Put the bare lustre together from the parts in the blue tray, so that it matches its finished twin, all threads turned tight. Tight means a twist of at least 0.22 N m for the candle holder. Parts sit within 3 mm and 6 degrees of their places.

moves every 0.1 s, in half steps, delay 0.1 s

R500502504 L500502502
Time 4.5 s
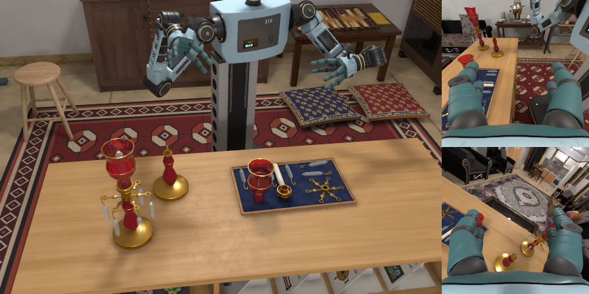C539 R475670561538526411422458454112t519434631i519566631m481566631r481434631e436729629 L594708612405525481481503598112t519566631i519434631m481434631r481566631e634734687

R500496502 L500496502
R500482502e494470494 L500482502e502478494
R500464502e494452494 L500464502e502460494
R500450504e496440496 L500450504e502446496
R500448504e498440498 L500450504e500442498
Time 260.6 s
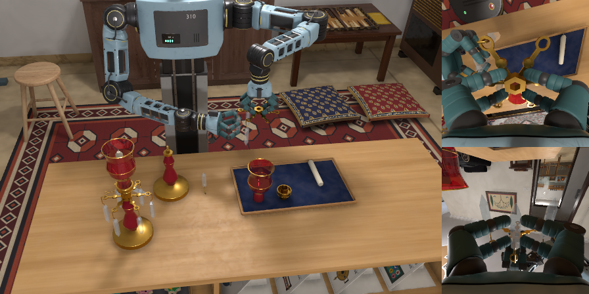C539 R520735566599500483517501599010t519487609i519514610m481513610r481486609e399729613 L533720564504600501600496491021t519518609i519481608m481481609r481518609e582664620

Rt500503497i500495496m500496496r500503497
hold
hold
R496502500500490500500t500502499i500496498
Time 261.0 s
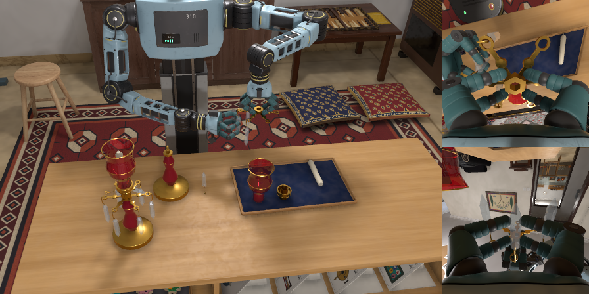C539 R520735566599500483517501599010t519487608i519513609m481513609r481487609e399729613 L533720564504600501600496491021t519518609i519481608m481481609r481518609e583664620

R494500500500482500500m500497498
R494502500500482500500
hold
hold
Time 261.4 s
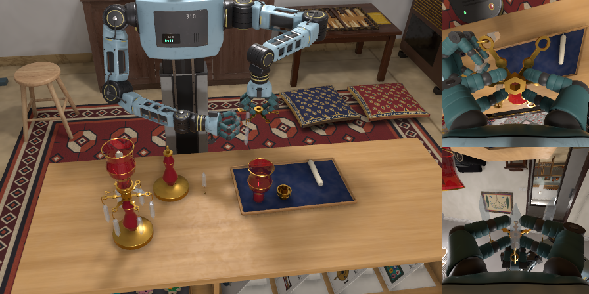C539 R519735566599500490510500599010t519487609i519513609m481513609r481487609e399728611 L533720564504600501600496491021t519518609i519481608m481481609r481518609e582664620

hold
hold
hold
hold
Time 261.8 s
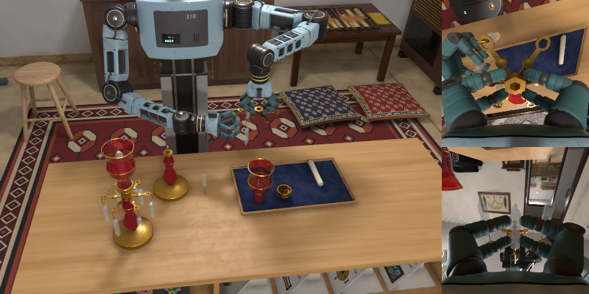C539 R519735566600500492508500600010t519487609i519513609m481513609r481487609e400728610 L533720564504600501600496491021t519518609i519481608m481481609r481518609e583664620

Ri500497498
Rt500501500i500499500m500499500r500501500
Rt500499500i500501500m500501500r500499500
Rt500497500i500502500m500503500r500497500
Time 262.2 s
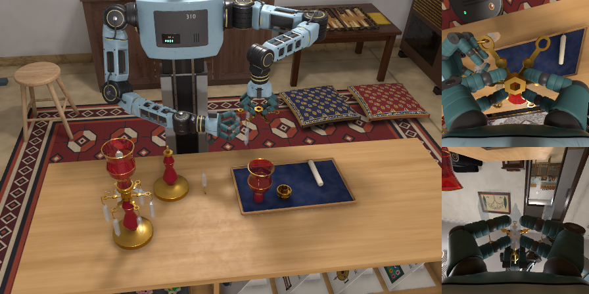C539 R519735566600500492508500600010t519487609i519513609m481513609r481486609e400728610 L533720564504600501600496491021t519518609i519481608m481481609r481518609e582664620

hold
Lm500512492
Rt500496500i500504500m500505500r500496500
Rt500496500i500504500
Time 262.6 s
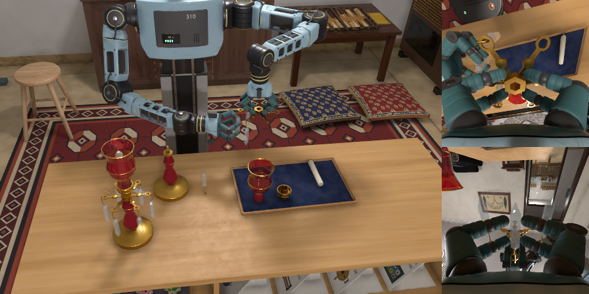C539 R519735566600500492508500600015t519484609i519515609m481516609r481484609e400728610 L533720564504600501600496491021t519518609i519481608m481481609r481518609e582664620

Ri500504500
hold
hold
R490502502
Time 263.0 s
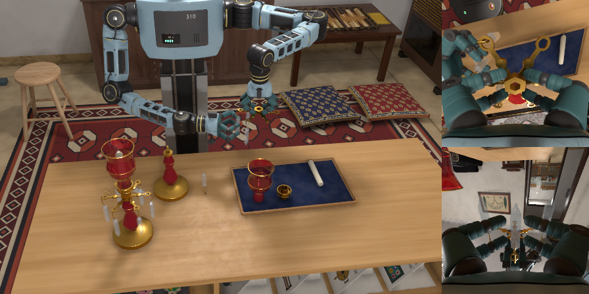C539 R519735566600500492508500600023t519481609i519519609m481520609r481480609e400728610 L533720564504600501600496491021t519518609i519481608m481481609r481518609e583664620

R480502503
R466502505500504500500
R458502507500506500500
R456502508500512500500
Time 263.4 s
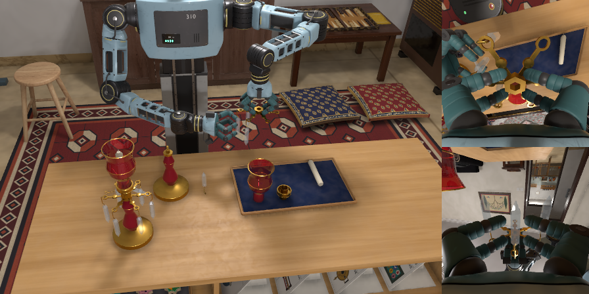C539 R516735566600500491509500600023t519480609i519520609m481520609r481480609e397728611 L533720564504600501600497491021t519518609i519481608m481481609r481518609e583664620

R462502511500516498500
R470500513500516498500 L498500502500504500500
R478500511500514498500 L498500502500508500500
R486500508 L498500502500514502500
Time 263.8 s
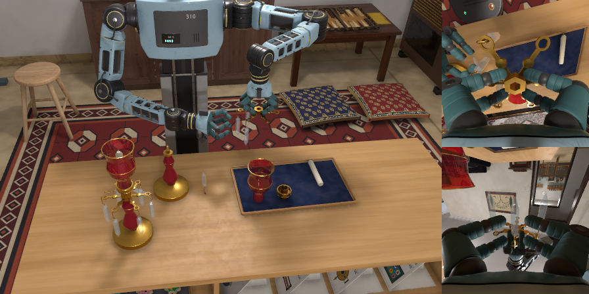C539 R510735567599500483517500599023t519480609i519520609m481520609r481480609e391729615 L533720564504600501599497490021t519518609i519481608m481481609r481518609e583664620

L498500502498518502500
R496502502500502500500 L498498502498524502500
L498498502500528500500
L498498502500534500500
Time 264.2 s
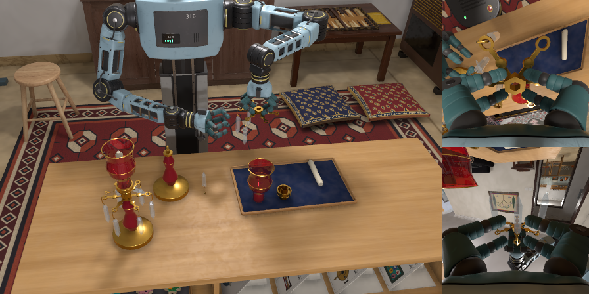C539 R509735568598500480520500598023t519480609i519520609m481520609r481480609e389729617 L533720564503600500598497480021t519518609i519481608m481481609r481518609e583664620

L498500502500538500500
L498500502500542502500
L498500502500546502500
L496500502498548502500
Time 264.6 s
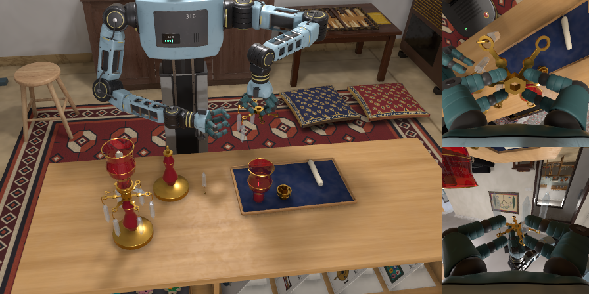C539 R509735568598500480520500598023t519480609i519520609m481520609r481480609e389729616 L533720564502600499591498460021t519518609i519481608m481481609r481518609e583664621

L496500502498550500500
L496500502498550500500
L498500502498548500500
L498500502500546500500
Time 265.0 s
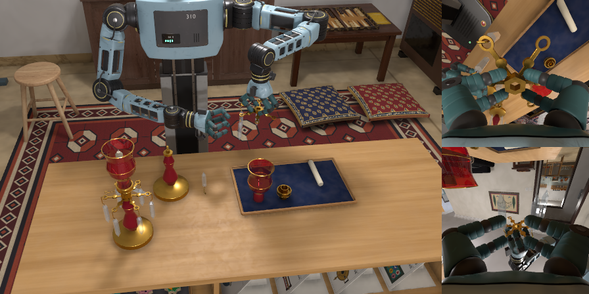C539 R509735568598500480520500598023t519480609i519520609m481520609r481480609e389729616 L533720564502600498577498436021t519518609i519481608m481481609r481518609e583665621

L498500502500542500500e500492502
L498500502500538500500
L498500502498532500500
L498500502498528500500
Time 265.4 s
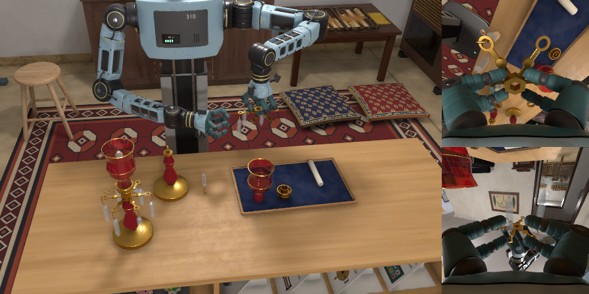C539 R509735568598500480520500598023t519480609i519520609m481520609r481480609e389729616 L533720564501600498560497420021t519518609i519481608m481481609r481518609e583664622

L498500502500524500500
L498500502500518500500
L498500502500514500500
hold
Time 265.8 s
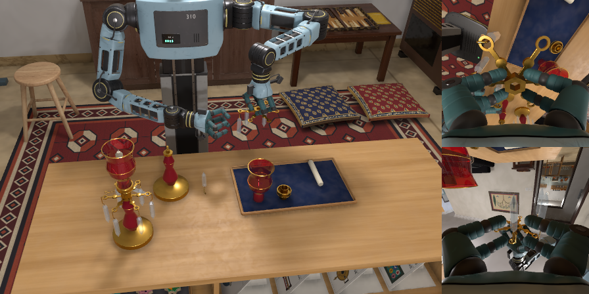C539 R509735568598500480520500598023t519480609i519520609m481520609r481480609e389729616 L533720564501600497550497413021t519518609i519481608m481481609r481518609e584664622

hold
hold
hold
R502502500500506500500
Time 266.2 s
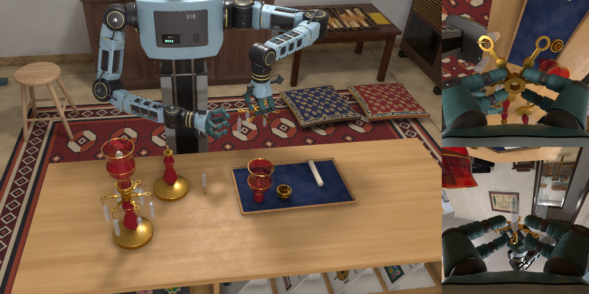C539 R509735568598500480520500598023t519480609i519520609m481520609r481480609e389729616 L533720564500600497547497412021t519518609i519481608m481481609r481518609e584664622

R508502500500512500500
R516502501500520500500
R522502501500526498500
R526502499500530498500
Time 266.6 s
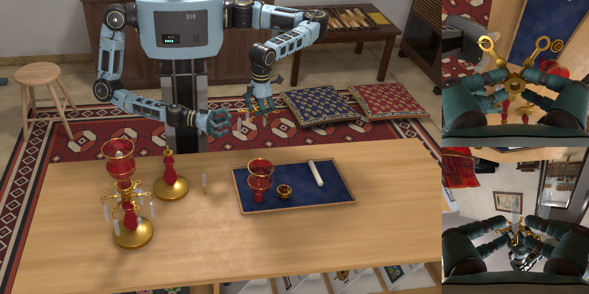C539 R511735567596501473527500596023t519480609i519520609m481520609r481480609e390729616 L533720564500600497547497412021t519518609i519481608m481481609r481518609e584664622

R526502497500532498500
R528504493500524500500e520484453
R530504489e526486457
R530504487e527488465
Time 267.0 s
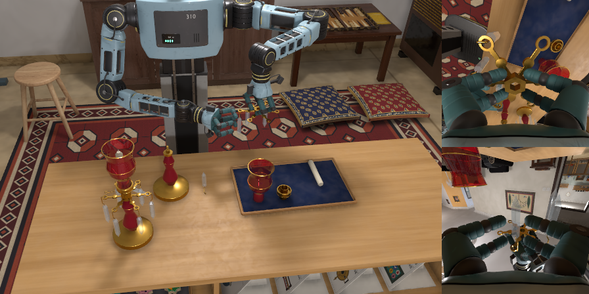C539 R516735566591500459541500591023t519480609i519520609m481520609r481480609e393729614 L533720564500600497547497412021t519518609i519481608m481481609r481518609e584664622

R524504489e525492475
R516504495e517494483
Re508494486
R502504500
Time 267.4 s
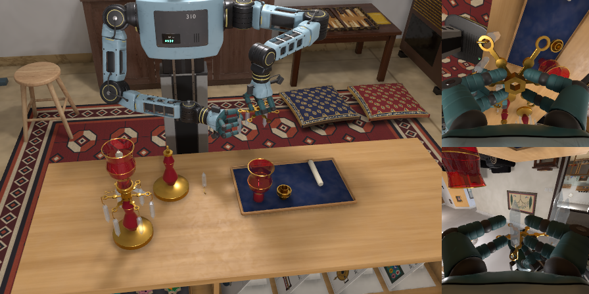C539 R520735564591500458542500591023t519480609i519520609m481520609r481480609e397728611 L533720563500600497547497412021t519518609i519481608m481481609r481518609e584664622

Rt500505500i500495500m500495500r500505500
hold
Rt500505500i500495500m500495500r500505500
Rt500505500i500495500m500495500r500505500
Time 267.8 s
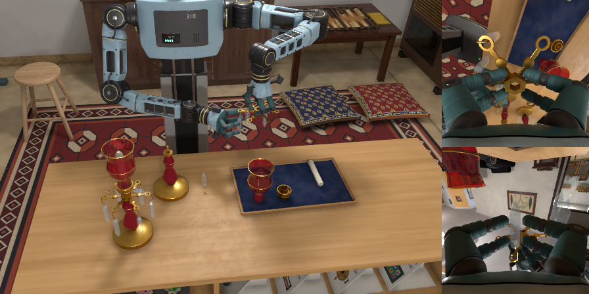C539 R520735564591500458542500591015t519485609i519516609m481516609r481484609e398728611 L533720564500600497547497412021t519518609i519481608m481481609r481518609e584664622

Rt500505500i500495500m500495500r500505500
Rt500499500i500499500m500495500r500503500
Rt500501499i500498498m500498498r500502498
Rt500502497i500495496m500496496r500504496
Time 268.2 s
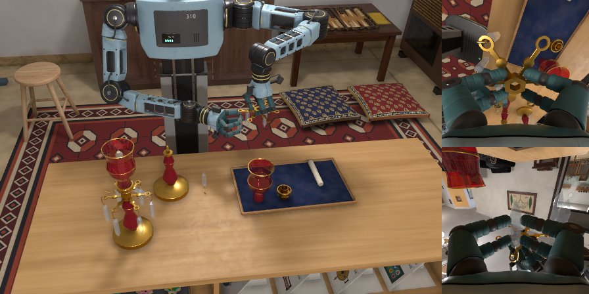C539 R520735564591500458542500591011t519486610i519514610m481513610r481487610e398728611 L533720564500600497547497412021t519518609i519481608m481481609r481518609e584664622

Rt500503498i500496497
Rr500504497
Rm500497498r500503498
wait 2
L496500500500504500500
L496500498500510500500
